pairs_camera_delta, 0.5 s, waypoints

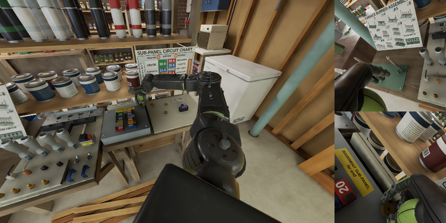R -178 -50 758, -1 77 64, -68 -47 56, 0, tips 3 36 125, 28 58 125, 7 44 72, -10 42 64, -21 40 57. L -550 124 182, 0 77 64, 88 31 -37, 96, tips 15 12 123, 21 -106 124, 4 -106 125, -13 -107 122, -28 -104 102. Base. Head -61 40. Camera 1358, 0 -77 -64

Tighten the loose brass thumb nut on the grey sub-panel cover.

R: position x=+0 y=+0 z=+0 rotation rx=+0.0 ry=-0.1 rz=-0.2 thumb thumb_x=+15 thumb_y=+9 thumb_z=-4 index index_x=-7 index_y=-10 index_z=-5 middle middle_x=+0 middle_y=+0 middle_z=+0 ring ring_x=+0 ring_y=+0 ring_z=-1 little little_x=+0 little_y=+0 little_z=-1 | L: position x=+0 y=+0 z=-1 rotation rx=+0.1 ry=+0.0 rz=+0.0 | base forward=+0 left=+0 turn_left=+0.0
